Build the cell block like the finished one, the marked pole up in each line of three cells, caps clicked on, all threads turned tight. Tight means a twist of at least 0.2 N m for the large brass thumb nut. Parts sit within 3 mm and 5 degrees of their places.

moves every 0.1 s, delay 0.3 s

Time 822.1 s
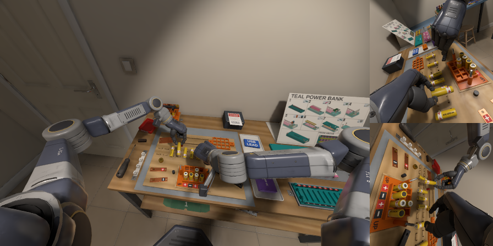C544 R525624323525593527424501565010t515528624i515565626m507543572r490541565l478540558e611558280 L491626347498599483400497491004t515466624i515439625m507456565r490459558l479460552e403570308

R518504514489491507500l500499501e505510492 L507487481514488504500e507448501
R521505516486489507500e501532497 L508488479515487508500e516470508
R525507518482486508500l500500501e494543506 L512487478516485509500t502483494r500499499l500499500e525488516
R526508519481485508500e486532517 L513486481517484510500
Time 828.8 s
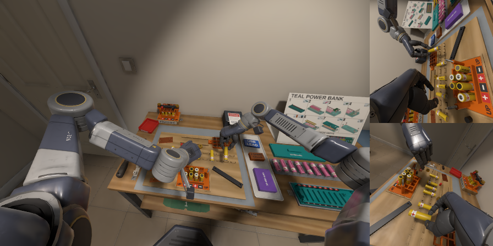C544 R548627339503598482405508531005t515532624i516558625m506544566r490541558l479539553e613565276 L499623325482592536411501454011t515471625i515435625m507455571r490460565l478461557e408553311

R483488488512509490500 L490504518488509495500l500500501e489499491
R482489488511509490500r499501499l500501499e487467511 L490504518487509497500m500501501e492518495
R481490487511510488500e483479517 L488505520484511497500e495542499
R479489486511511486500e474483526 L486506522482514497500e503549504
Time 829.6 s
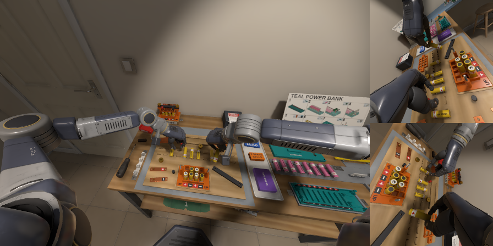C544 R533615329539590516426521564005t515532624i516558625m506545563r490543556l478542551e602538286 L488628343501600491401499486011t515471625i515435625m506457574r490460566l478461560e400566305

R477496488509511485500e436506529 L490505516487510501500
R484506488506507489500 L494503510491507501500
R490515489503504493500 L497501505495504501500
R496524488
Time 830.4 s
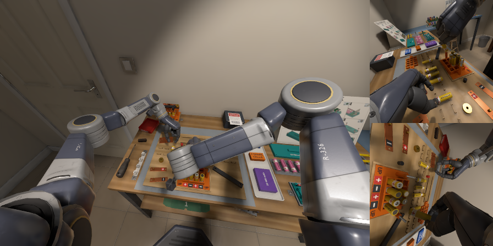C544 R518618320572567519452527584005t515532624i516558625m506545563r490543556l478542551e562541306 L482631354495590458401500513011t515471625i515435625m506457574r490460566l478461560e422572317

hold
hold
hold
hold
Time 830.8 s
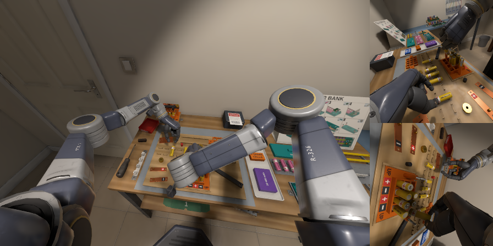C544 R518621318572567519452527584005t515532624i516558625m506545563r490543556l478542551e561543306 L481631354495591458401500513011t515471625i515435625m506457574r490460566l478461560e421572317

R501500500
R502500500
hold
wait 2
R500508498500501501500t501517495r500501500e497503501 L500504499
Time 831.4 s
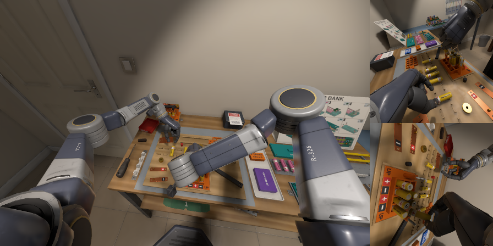C544 R519622319572567519452527584005t515532624i516558625m506545563r490543556l478542551e562543306 L481631354495591458401500512011t515471625i515435625m506457574r490460566l478461560e422572317

R499516497499501502500e497508502 L501509499
R498515497 L501517499
R499510497 L501523499501501500500
R500507498 L501522499
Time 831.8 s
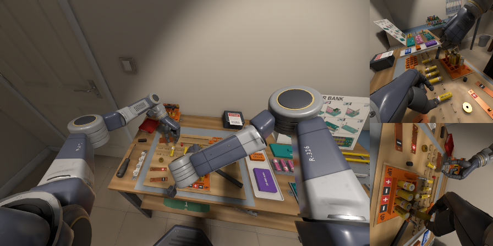C544 R519625318571568518453527584005t515532624i516558625m506545563r490543556l478542551e561545307 L481633354495591458401500512011t515471625i515435625m506457574r490460566l478461560e422573317

R501506499501500500500 L501517499
R501505500502500500500 L501512499
R501503500504500499500 L501508498
R500502497508500497500
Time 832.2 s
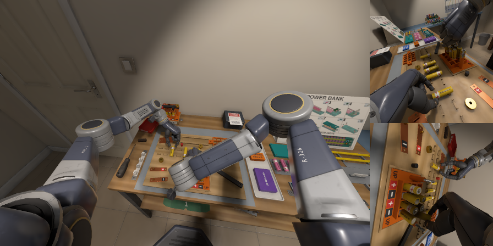C544 R518629318571568518452527584005t515532624i516558625m506545563r490543556l478542551e560548307 L482643354494591459401500513011t515471625i515435625m506457574r490460566l478461560e425578316

R498502493512499496500 L500500499
R497502490513498497500e472507501
R498503489512496498500
R499504490509495501500
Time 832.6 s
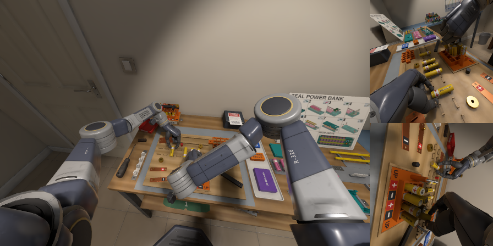C544 R518631317573563526453518586005t514532624i516558625m506545563r490543556l478542551e553551308 L482645354494591459401500513011t515471625i515435625m506457574r490460566l478461560e426580316

R500504490505495506500
R502504492500496509500t506515495
R503502496497498510500
R502502497495498511500
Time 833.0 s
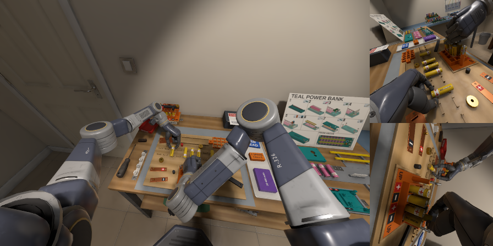C544 R517632314569560540447505585004t512533624i516559625m506545562r490543556l478542551e547554308 L482646355494591459401500513010t515471625i515435625m506457574r490460566l478461560e427580316

R502502498495498511500
R502501499497499507500
R501501499
hold
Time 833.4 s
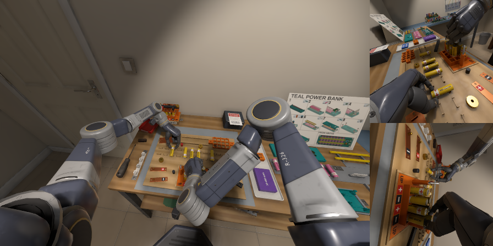C544 R517632313558572539444500583004t513532624i516558625m506545562r490543556l478542550e556552309 L482645355494591459401500513010t515471625i515435625m506457574r490460566l478461560e426580317

hold
hold
Re509510500
R501502499e518522500
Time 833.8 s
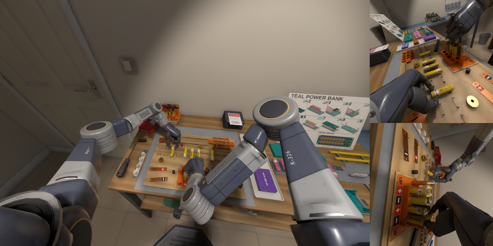C544 R517632313556573539444500583004t514532624i516558625m506545562r490543556l478542550e557552308 L482645355494591459401500513010t515471625i515435625m506457574r490460566l478461560e426580317

R501502499499500501500e521526499
R501501499t506516495i503485494e521526497
Rt503508498i501492498e517521497 Lt500494500i500504501
Rt499500500i500500501
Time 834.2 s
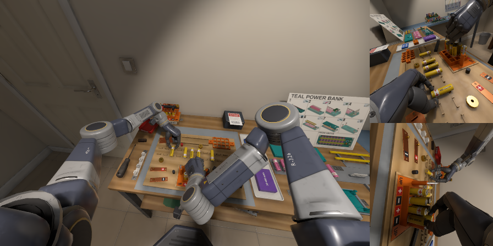C544 R517632313556574538444500583004t513532624i516558625m506545562r490543556l478542550e563559308 L482645355494591459401500513010t515471625i515435625m506457574r490460566l478461560e426580317

Rt500498500i500501500 Lt500494500i500506500
Rt500497500i500502499 Lt501496498i501506498
R501501500t501497500i500503499 Lt501490497i502512496m500500498r500500498l501500498
Lt502483494i503517494m500500497r500500497
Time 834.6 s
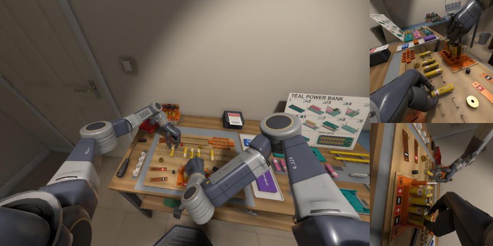C544 R517632313555574538444500583007t513531624i516559626m506545562r490543556l478542550e566564308 L482645355494591459401500513006t515467625i515437627m506457574r490460566l478461560e426580317

Rt501498500 Lt502481494i503518494m500500497r500500497l501500497e503507499
R500499499t501498500 Lm500500497r500500497
R500495499 Lm500500497r500500497l501500497
R501489499 Li503518493m500500497r500500497
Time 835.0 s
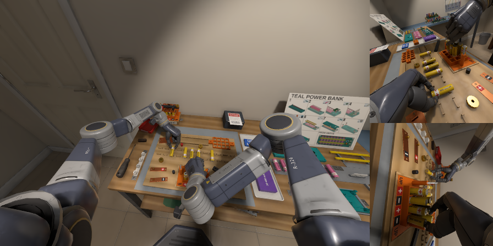C544 R517633313556574538444500583011t513528624i516562625m506545562r490543556l478542550e566564307 L482645355494591459401500513004t515467625i516439626m506456571r490460563l479461557e426581316

R501479500t501501500i499502500m500500502r500499502l500499501 Lm500500497r500500497l500500498
R501473503500499500500t501502500m500497504r500500504l501498505 Lm500500497r500499497l500500498
R501476506498497502500m500499505r500499504l501499504
R502483509495494506500m500499507r500497504l501498504 L500498498m500500497r500499498l500499498
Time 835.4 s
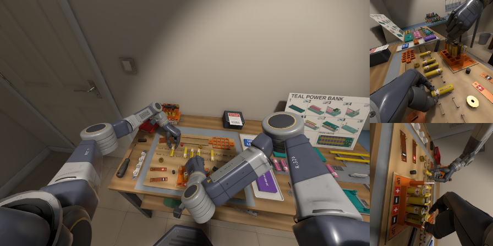C544 R517628313555574538444500583012t514527624i516563625m506545563r490543556l478541551e568562307 L482645355494591459401500513004t515467625i515440626m506456568r490460560l479461554e426582316

R503493513492491510500m500500506r500497504l500499504 L500494498
R504502517489487514500m500501504r500499504 L500487498
R504506521486484516500m500500502r500501503l500501503e565493461 L500477495m500499498r499499499l500499499
R505507523484482517500m500500502r500500502l501500502e553489459 L501470492502498500500
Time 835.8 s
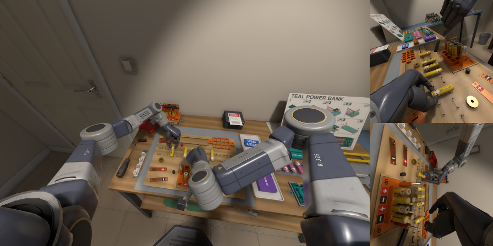C544 R517621318546581536437501577010t514529624i515565625m506543570r490540562l478539556e582555302 L482644354494591459401500513004t515467625i515440626m506456564r490459557l479460552e426581316

R503506522484483516500m500500502r500500502e535487468 L502471489508495502500t501484495i502515495r500499499l500499499
R503505520486486514500e519491480 L503474486514492503500t501482494i503517494r500498499
R502504518488489511500e508494491 L505478484518489504500e462488481
R501503516490491509500m500500501 L507479482521487505500e465484480
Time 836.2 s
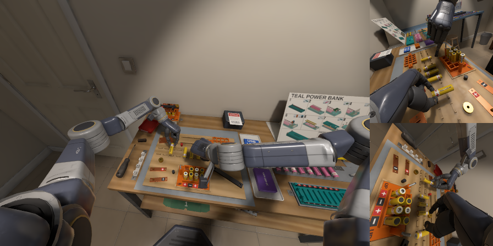C544 R517624327517596523419500559010t514529624i515565625m506543573r490540565l479539560e604550287 L482633352494593464401498510005t515467625i515440626m506455563r490458556l478459551e415576313

R501504516489491508500e503523500 L509481481520487505500t502482494e473476484
R502505517487489508500e502548502 L510483481518488506500t502487496i502513496
R502506518485486508500 L511486482517489507500t502484495i502515495
R501507519484485508500 L511488483514491506500t503482494i503517494
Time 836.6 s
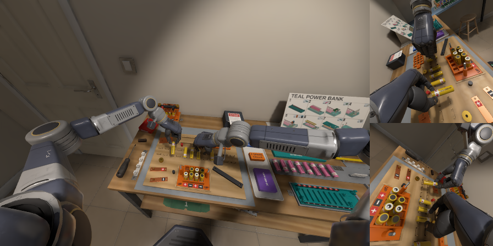C544 R518626335501600507411497546010t514529624i515565625m506543574r490540566l479539560e607553285 L485624346491599492401490489005t514467625i516439626m506455562r490457556l478459551e401567305

R500507521483485508500 L509489485511492506500i503518493
R500507521483486507500 L509490484512491508500
R500506519484487506500 L512489482515489510500
R501505514487490504500 L516487479517487513500
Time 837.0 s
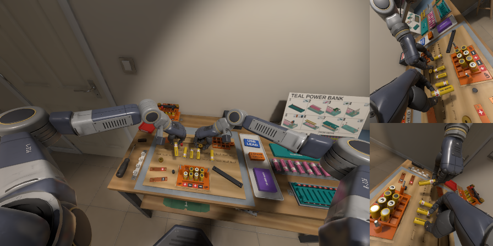C544 R518629343489598481404495527010t514529624i515565625m506543574r490540566l479539560e599572291 L488619340481597512405485472005t515467625i516439626m506455562r490457556l478459551e399553305

R502503508492494502500 L521486477518486516500
R502502504496497501500 L522487478518485516500
L521488481516486515500
L517495483512489513500
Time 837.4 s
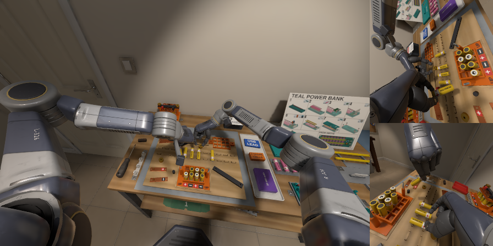C544 R518631349487591460401491513010t514529624i515565625m506543574r490540566l479539560e583577300 L494613332458586530416477451005t515467625i515440626m506455562r490457556l478459551e420539314

L511506485508493509500
L504516487505496505500e535509503
L500524488502498502500e524510502
L498525491e515509501
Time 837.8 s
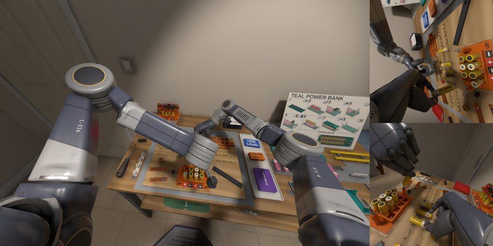C544 R518631349487590459401491512010t514529624i515565625m506543574r490540566l479539560e580577301 L500611325438569537430474433005t515467625i515440626m506455562r490457556l478459551e448537319

L498518493e508507501
L499509496
hold
hold
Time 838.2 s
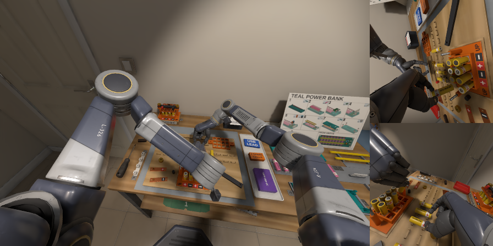C544 R518632349487590459401491512010t514529624i515565625m506543574r490540566l479539560e581577301 L500621321436567537432474431005t515467625i515440626m506455562r490457556l478459551e456541319

hold
hold
hold
R499499498 L499500499
hold
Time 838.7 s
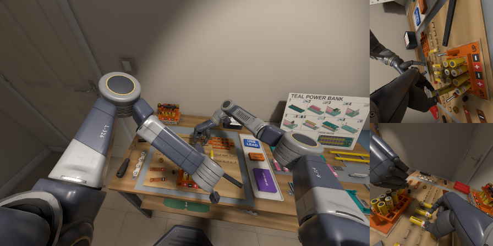C544 R518632349487590459401491512010t514529624i515565625m506543574r490540566l479539560e581577301 L500622321436568537432474431005t515467625i515440626m506455562r490457556l478459551e456541320

R499499499
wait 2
R500503498 L500508497500500501500
R500509499 L501516496500500502500
R500517499 L502514496
R500523499 L501509496
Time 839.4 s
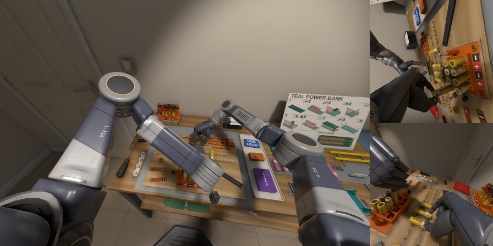C544 R518632349487590459401491512010t514529624i515565625m506543574r490540566l479539560e580577301 L500622321436568537432474431005t515467625i515440626m506455562r490457556l478459551e457543320

R500522499e490508502 L500507497
R499517499 L500506499
R500512499501500500500 L500504500502500500500
R499508498 L499503500504500501500
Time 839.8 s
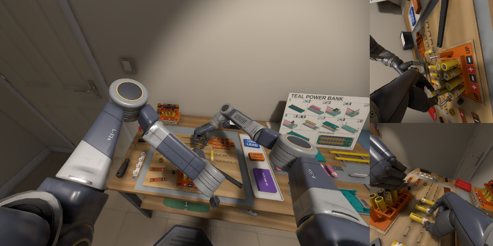C544 R518640350487590459401491512010t514529624i515565625m506543574r490540566l479539560e577581301 L501628320435566537433472431005t515467625i515440626m506455562r490457556l478459551e460547320

L499503497508500501500e516503497
L500502493512501500500
L501502490514503500500
L500503489513504499500
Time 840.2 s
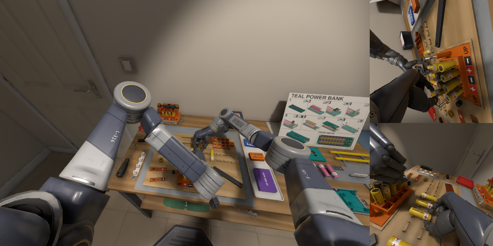C544 R518645350487590459401491512010t514529624i515565625m506543574r490540566l479539560e576583301 L501630320434564540433475430005t515467625i515440626m506455562r490457556l478459551e464548320

R500500499 L499504490508504496500
L498503491503505492500
L497502494497504490500
L497501497493502490500e479491506
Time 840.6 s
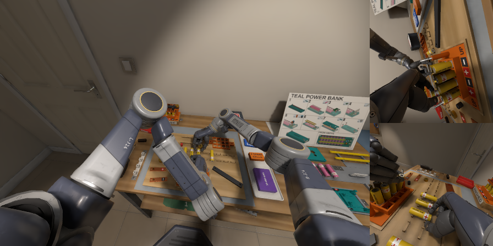C544 R518645350487591460401491512010t514529624i515565625m506543574r490540566l479539560e576583301 L501631317438556555429490430005t514467625i515440626m506455562r490457556l478459551e473553318

L498500499492502490500t501487496i502512496
L498500498492502490500t501491498i501508498
L498500498495501494500t501490497
L499500499498500498500t502489497i502510497
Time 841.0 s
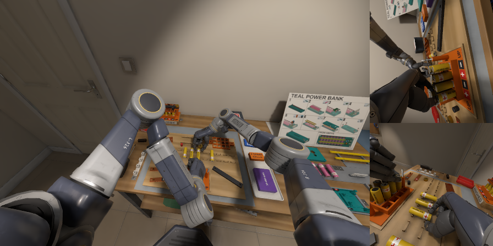C544 R518646350487590459401491512010t514529624i515565625m506543574r490540566l479539560e576583301 L501632315449567554425497434005t515467625i515440626m506455562r490457556l478459551e466550320

Lt502488496i502513496
Lt502486495i502515495
Lt503484494i503517494
Lt503482494i503518493e490513503
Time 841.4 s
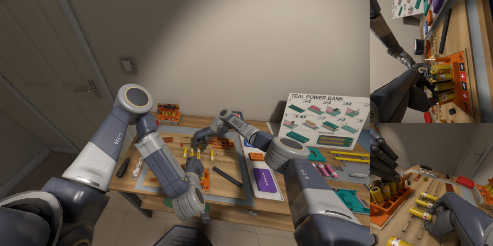C544 R518646350487590459401491512010t514529624i515565625m506543574r490540566l479539560e576583301 L501632315455574550424499435005t514466625i515439626m506455562r490457556l478459551e461549321

Le482525505
L499501499e479531505
Le478532503
Le479534500
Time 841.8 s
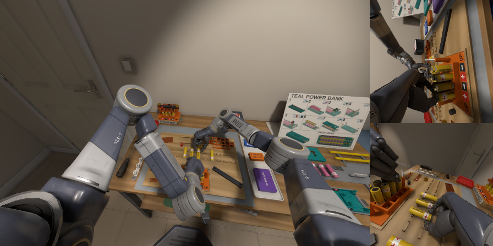C544 R518646350487590460401491512010t514529624i515565625m506543574r490540566l479539560e576583301 L501632315455574550424498435004t514466624i515439626m506455562r490457556l478459551e457555322

Rt501504500i501495500 Lt502487496i502512496e482531498
Lt501496499i501504499
Ri500495500 Lt500501500i500499500e501497500
Rt501500500i500498499 Lt500502500i500498500
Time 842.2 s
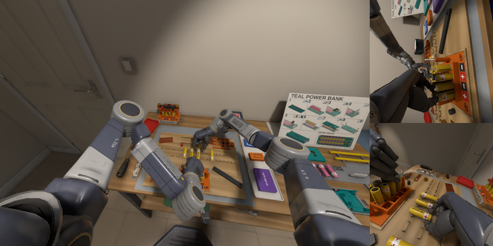C544 R518646350487590460401491512010t514529624i515565625m506543574r490540566l479539560e576583301 L501632315455574550424499435004t514466624i515439626m506455562r490457556l478459551e449569322

Rt501507498i501492497m500500498r500500499l500501499 L500499499t501503500i500497500
Rt501514496i502486495m500500497r500500497l501500497 L500495499t501503500
R499498499499500500500t501517495i503485495m500500497l501500497 L500489500t501503500
R500493498500500500500t501516495m500500497r500500497l501500497 L499479501m500500502r500501501l500501501
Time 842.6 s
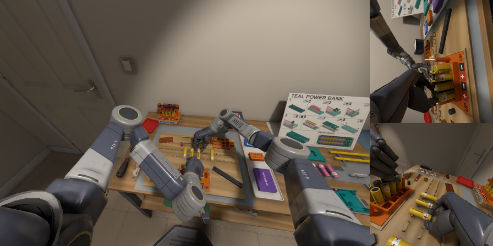C544 R518645350487590460401491512007t515530624i515561625m506543574r490540566l479539560e576583301 L501632315455574550424498435007t513468624i515437626m506455562r490457556l478459551e450568322

R500487497t501516495i502485495m500500497r500500497l501500497 L498472503r500500503
R500478495t502516495m500500497r500500497 L494474509498502498500m500501507r500501504l501502505
R499471493502502499500i502484494m500500497r500500497l500500498 L488480517495504496500m500501504r500503505l501501504
R501470492507506497500t502513496i502487495m500500497r500501497l500500498e534482488 L478488528492506494500t501500500m500501507r500502506l501501506e422484486
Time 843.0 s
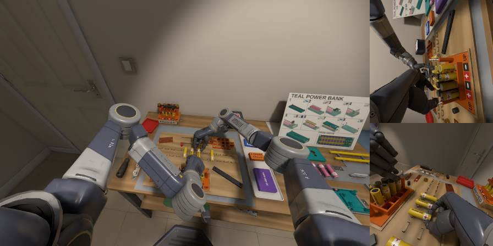C544 R518644349487590459401491512004t515532624i517560625m506544570r490540562l479539556e578582300 L501626315455574550424498435011t514471624i515435626m506455563r490457556l478459551e447564322

R503474489512510495500t502512496i502489496m500500497l500501498e542479482 L470494534489509493500m500500505r500500503
R504478486515514493500t502514496i502487496m500500497r500501498e543477477 L465496531488510492500m500500505r500500502l500500503
R503480485517517492500t503516495i503484495m500500497r500501498l500501499 L464496525488510491500r500500502
R503480483519518490500t502513496i502487495m500501498l500501499 L468497516489509492500l500500501
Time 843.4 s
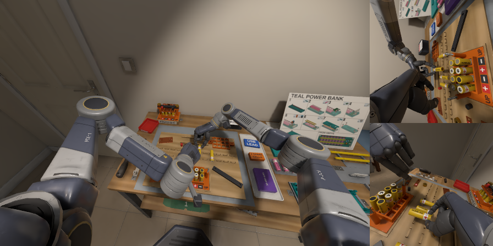C544 R519632347488594467402493518004t514532624i516560625m507544567r490541559l479539553e592574295 L494619325464582545420497441011t515471624i515434626m506457570r490459563l479461557e416556315

R502480482519518489500t502511497i502488496r499501499 L472497508491508493500
R499482482517517489500t502513496i502487495m500501499r499501499l500501499 L475497504491507494500r500501501e474486464
R497485483514515490500t502516495i502485494 L476498503491506495500e479494469
R496488484511513490500i502484494r500501499e487464503 L474498505490506495500e481506471
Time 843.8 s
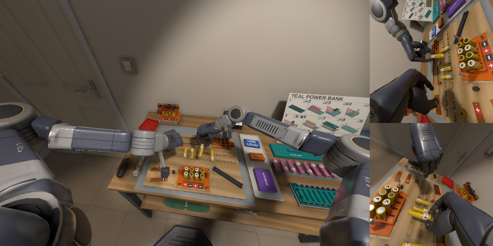C544 R521624342498600497409499542005t515532624i516560625m507544563r490542557l479541552e606556286 L480618335480592534412498453011t515471624i515434626m506457574r490459565l478461559e390548295

R495489486510513489500e490494508 L471498509489508495500e482523475
R495488489511513489500e486502514 L470498511488509495500e487538480
R494487488512515486500 L471498513488509496500e493536492
R492487486512518483500 L471498515488510496500e500526501
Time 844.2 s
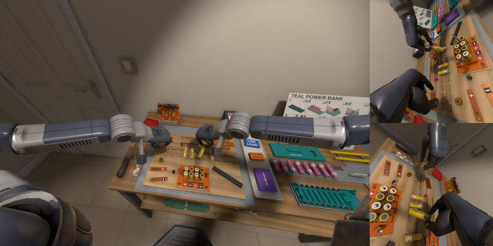C543 R521618336516597516421503561005t515532624i516559625m507545563r490543556l478542551e602540286 L469617337490597522407499462011t515471624i515435626m506457574r490460566l478461559e381551281

R491488486512518483500 L477498512490508496500e503514506
R491490488510515485500 L486498507494505498500e503506506
R494498488507511488500 L495499503497502500500
R497509488504508492500 L500499500
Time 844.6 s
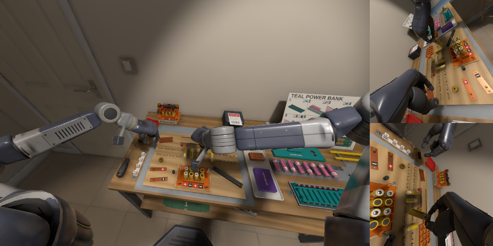C544 R519612331542587526439506579005t515532624i516559625m507545563r490543556l478542551e584534297 L456616343499600504403500475011t515471624i515435626m506457574r490460566l478461559e380563279

R500520489502504496500
R501526489
R501522491
R500514493
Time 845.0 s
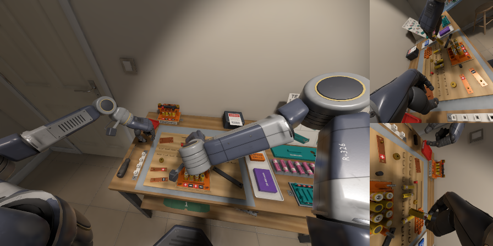C544 R517613326558577526452506588005t515532624i516559625m507545563r490543556l478542551e569537304 L453617344500600500402500478011t515471624i515435626m506457574r490460566l478461559e381564280

R500507496
hold
hold
hold
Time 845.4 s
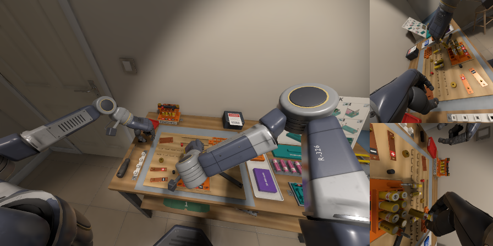C544 R517622323559577526453506588005t515532624i516559625m507545563r490543556l478542551e566543306 L453617344500600500402500478011t515471624i515435626m506457574r490460566l478461559e380564280

hold
L501499498
R502499499 L502499498
hold
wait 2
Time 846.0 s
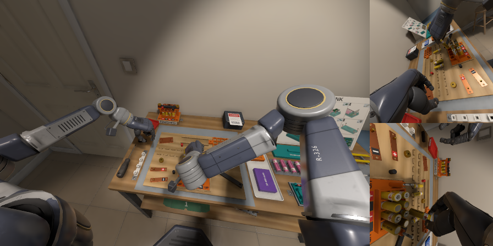C544 R517622323559577526453506588005t515532624i516559625m507545563r490543556l478542551e566543306 L454617344500600500402500478011t515471624i515435626m506457574r490460566l478461559e380564280

R499508498501501501500e496504502 L505501500499501499500
R498516497e491510503 L511503501497503499500
R498514497 L520506503495505498500
R499509498 L528508505493506498500
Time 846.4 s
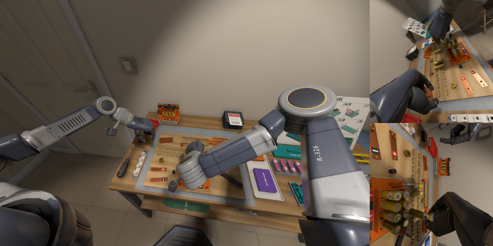C544 R517623323558577526453506588005t515532624i516559625m507545563r490543556l478542551e565543306 L454617344501600500402500479011t515471624i515435626m506457574r490460566l478461559e381564281

R500507499 L535510506491508497500e525508535
R501507499 L539512507491508497500e530508537
R502505499501500499500 L533510505492507498500
R501502499503500497500 L526508503493506498500
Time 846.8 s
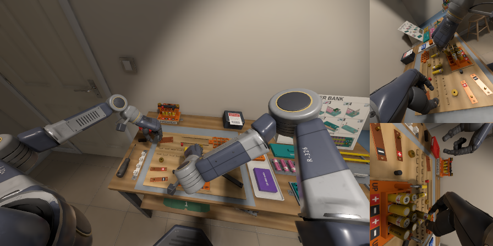C544 R516628323558577526453505588005t515532624i516559625m507545563r490543556l478542551e563546307 L466620346504599488401502488011t515471624i515435626m506457574r490460566l478461559e389567293

R498502497506500494500 L522507503494505498500
R495503495508500491500 L523507504495505499500
R494503493508498490500 L530509505493507498500e536508524
R494504493508496490500 L537511507490508498500e547507527
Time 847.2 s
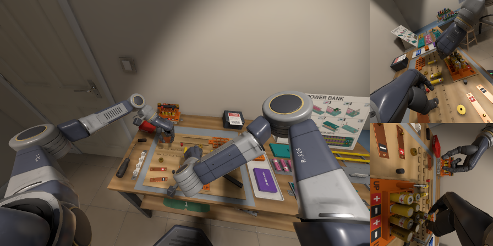C544 R516630323562572530454504588005t515532624i516559625m507545563r490543556l478542551e558549308 L478624348505597476400504498011t515471624i515435626m506457574r490460566l478461559e400571304

R495504493506495495500 L537512507490508499500e552508525
R497503494502495501500 L533510505492507499500e549508519
R499502496498496505500t503516495i502485495 L523506503495505499500
R500501497495497508500t503514496i502488496 L513504501497503500500
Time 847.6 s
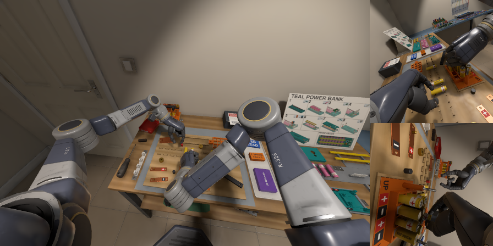C544 R513631320569560541449500586005t514532624i516559625m507545563r490543556l478542551e546553308 L493629351504593462401507508011t515471624i515435626m506457574r490460566l478461559e419575315

R500500497494497510500t502509498i501493498 L505502500
R500500498494497510500t502506498i501494498e525491499
L500499499
R500500499499500502500i501493498m500500501
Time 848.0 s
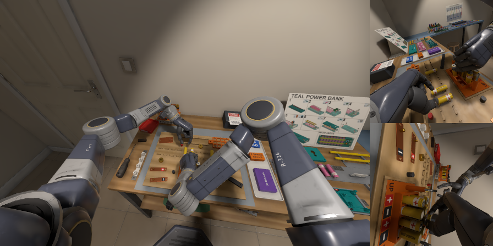C544 R512632319559570540445499583005t515533624i516560625m507545563r490543556l478542551e552551308 L500632352502590457401509513011t515471624i515435626m506457574r490460566l478461559e430577318

Rt502507498
Rt502508498
Ri501492498
Rt502509498i501491498m500500499
